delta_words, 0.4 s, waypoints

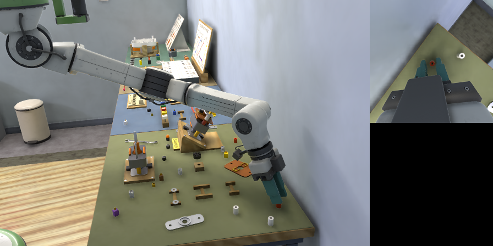R 221 572 774, 33 91 -23, -57 0 -82, 26. Base. Camera 608, -2 40 92, 100 6 0

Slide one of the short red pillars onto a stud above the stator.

R down 16 tipaway 0 B500500500
